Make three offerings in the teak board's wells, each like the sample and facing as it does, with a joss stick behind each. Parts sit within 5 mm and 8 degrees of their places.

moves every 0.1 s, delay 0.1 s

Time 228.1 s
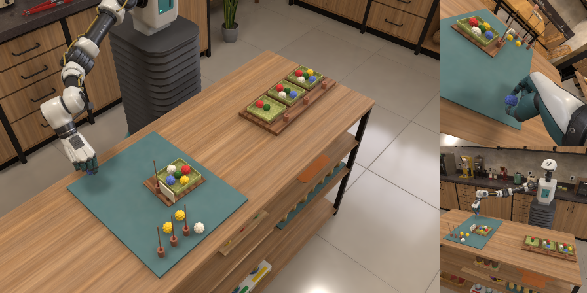C545 R395751485500600500570500429012t516528624i515565625m507544565r490542558l478540553e369710580

R548489523500483499500
R548492523500483499500
R548494523500482499500
R548497523500483500500
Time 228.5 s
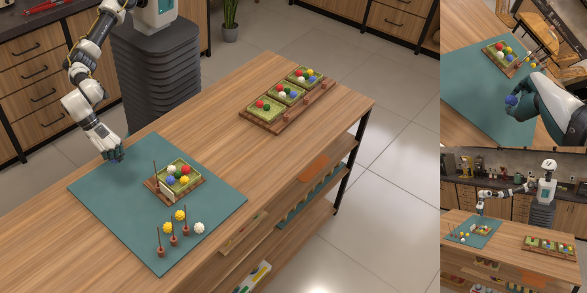C545 R414747494500600500585500447011t516528624i515565625m507544565r490542558l478540553e371714580

R545499521500484500500
R542501520500485500500
R533501517500488499500
R524500513500491499500
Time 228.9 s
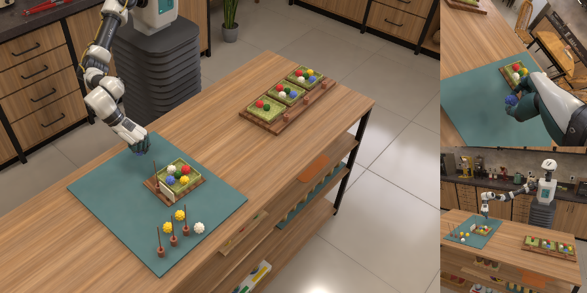C545 R433748502500600500595500469011t516528624i515565625m507544565r490542558l478540553e383720579

R513499507
hold
R500498502
hold
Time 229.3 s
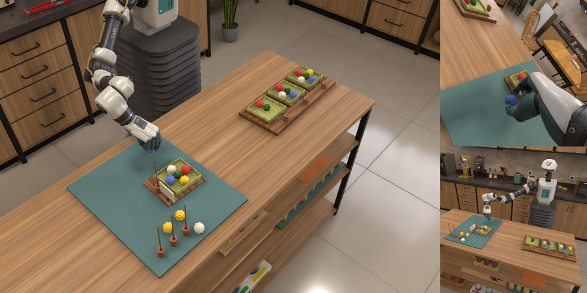C545 R440748505501600500597499477011t516528624i515565625m507544565r490542558l478540553e387722579

hold
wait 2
R499499500
Rt499505499i501493498m500501499r500501499l500501499
hold
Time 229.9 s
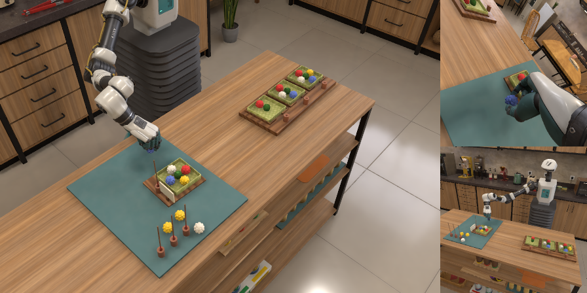C545 R440748505501600500597499477011t516528624i515565625m507544565r490542558l478540553e387722579

hold
hold
R500498501 B499499505
B498497514
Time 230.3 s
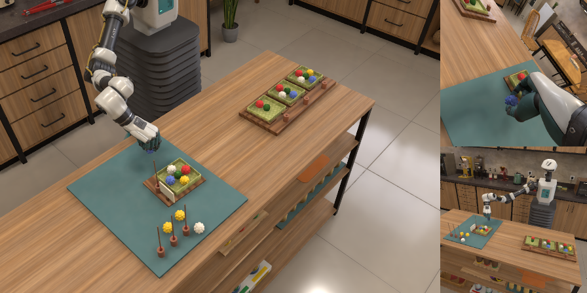C545 R440748505501600500597499477012t515527624i516564625m507545564r490542557l478541552e387722579

B496494526
B494492536
B492489546
B491487554
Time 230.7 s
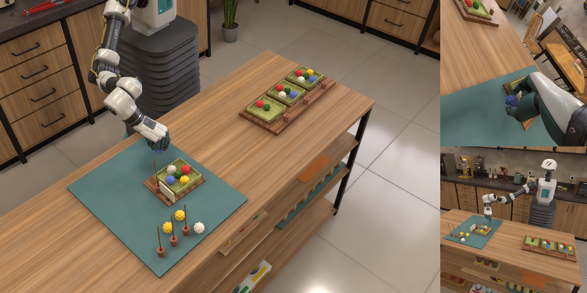C545 R450748505501600500599499483012t515527624i516564625m507545564r490542557l478541552e392722576

B491485562
B490484569
B489482575
B489482578
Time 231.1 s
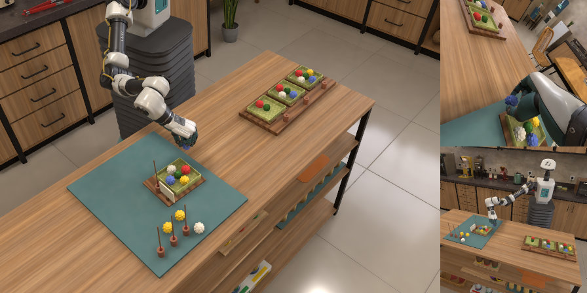C545 R475748510501600500600499501012t515527624i516564625m507545564r490542557l478541552e406722570

R499497502 B488481582
B488481582
B487480584
B488480583
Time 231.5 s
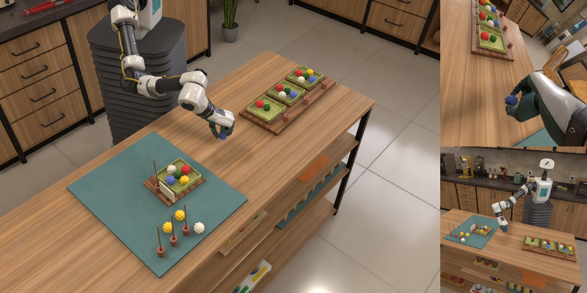C545 R506748523501600500597499524012t515527624i516564625m507545564r490542557l478541552e426722566

B488481578
B489482574
B490484570
Rt501506499 B491486563
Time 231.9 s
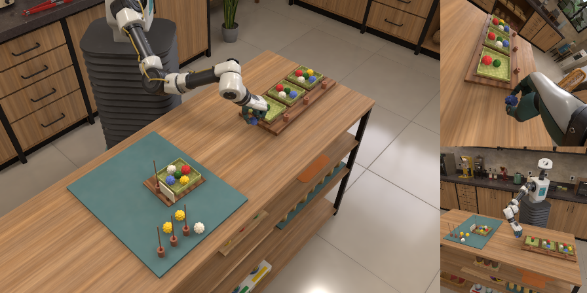C545 R534748543501600501589499545012t515527624i516564625m507545564r490542557l478541552e446722566

B491487556
B493489547
B494491537
B496494526
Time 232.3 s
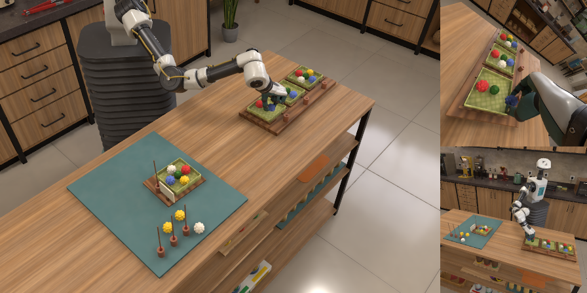C545 R550748562500600501580499560012t515527624i516564625m507545564r490542557l478541552e460722569

B497496516
hold
hold
hold
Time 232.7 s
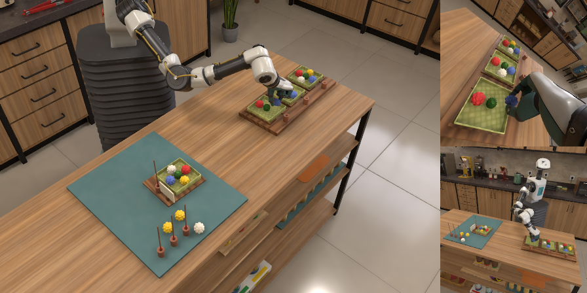C545 R555748568500600501577499564012t515527624i516564625m507545564r490542557l478541552e464722571

hold
R495502498500501500500
R492507496
R493513497499501500500
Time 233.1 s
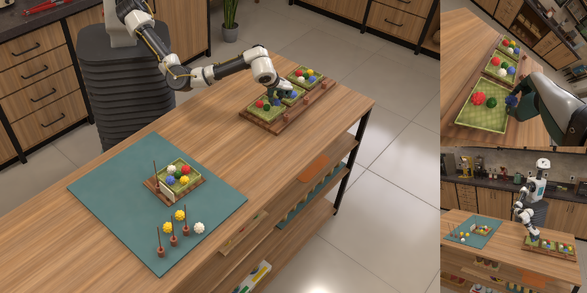C545 R555749567500600501577499563012t515527624i516564625m507545564r490542557l478541552e463722570

R496517500
R499515501
R499510501
R499506501
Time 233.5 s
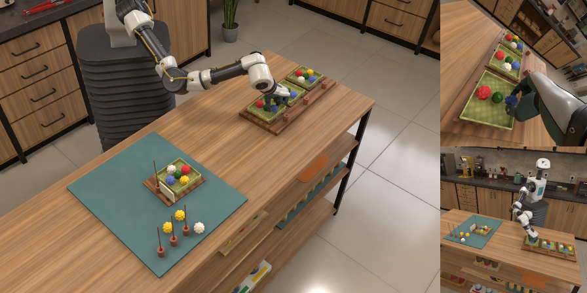C545 R553755566500600500578500563012t515527624i516564625m507545564r490542557l478541552e461724569

R498503501
hold
R499498501
hold
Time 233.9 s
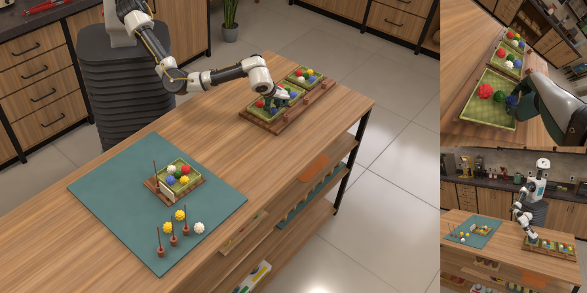C545 R553758566500600500578500563012t515527624i516564625m507545564r490542557l478541552e460725569

hold
R499498501t500505499i500496499
R499499501t500502500i500499500
Rt500499500i500501500
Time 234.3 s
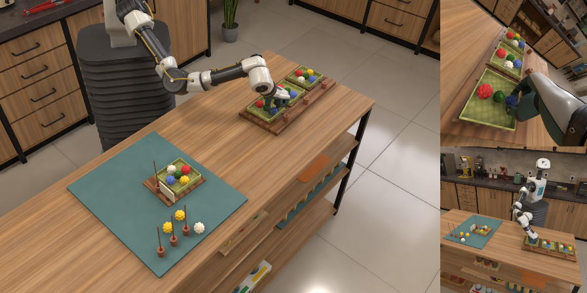C545 R553758566500600500578500563012t515527624i515564625m507545564r490542557l478541552e460725570

R499498501t500497500i500503500
R499494501t500495500i500505500
R499489501t500491500i500510500m500499504r500500503l500500502
R498480501t500493500m500500506r500499504l500500503
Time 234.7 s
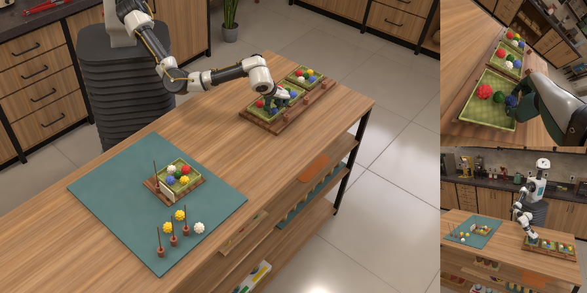C545 R553757566500600500578500563019t515523624i515569625m507545564r490542557l478541552e461725570

R498472501m499500506l500499504
R499461501m499500505r500497504l501497504
R499454501m500499504r500498504l501498503
R499447501l501499503
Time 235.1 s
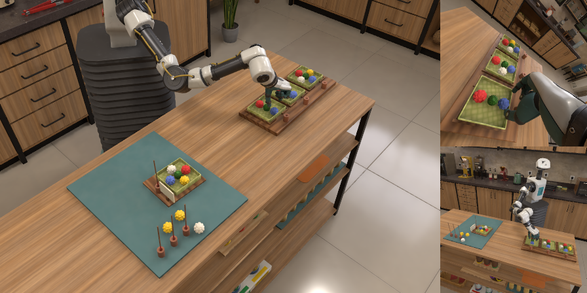C545 R553745566500600500578500563027t515517624i515576625m506544572r490540562l478539557e462721568

R501447500499500500500r500500502
R512454498495500496500
R523464496490500492500r500501501
R531476495487499490500r500501501
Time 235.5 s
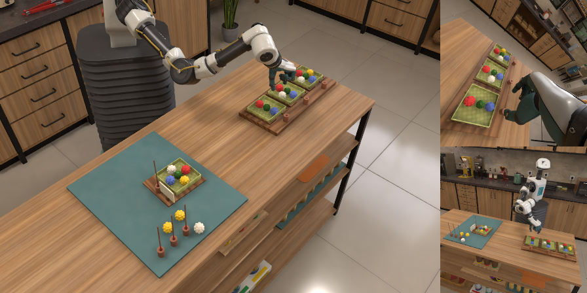C545 R557725565504600495578500563027t515517624i515576625m507543574r490540565l479539559e469714571

R533484493485499489500
R533490493486499488500
R530493493487500489500
R524496494489500491500
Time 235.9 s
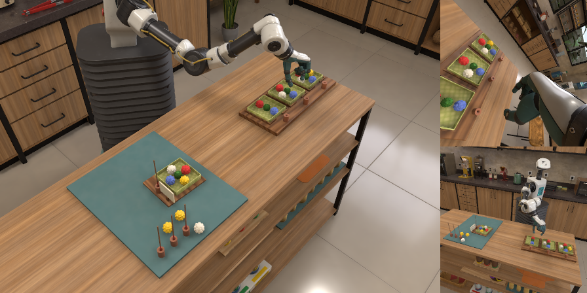C545 R571720562519595477577500564027t515517624i515576625m507543574r490540566l479539559e480710581

R518497497491500493500
R509498499495500496500
hold
hold
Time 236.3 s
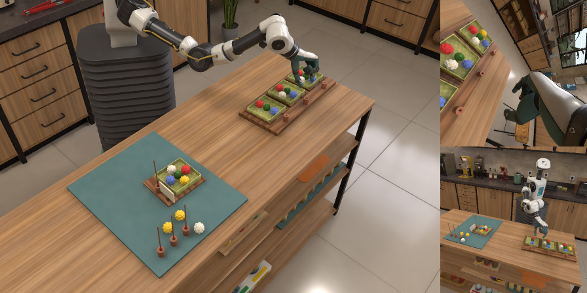C545 R579719560526591468577500564027t515517624i515576625m507543574r490540566l479539559e484709586

hold
B499499498
B497495492
B493489484
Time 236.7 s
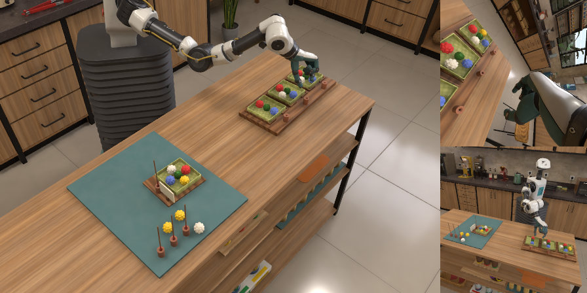C545 R578719559526591468577500563027t515517624i515576625m507543574r490540566l479539559e484709586

B488482475
B484477466
R497498498 B480472459
B478469454
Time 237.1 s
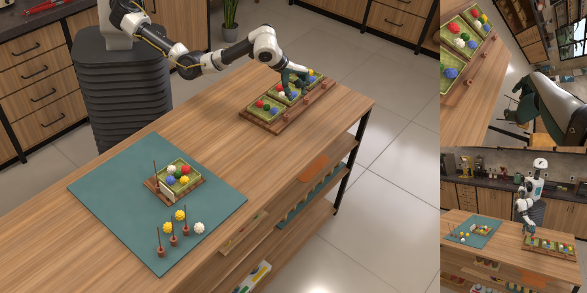C545 R565719536523591466582500557027t515517624i515576625m507543574r490540566l479539559e474709573

B475465448
B474464444
B472462442
B472462443
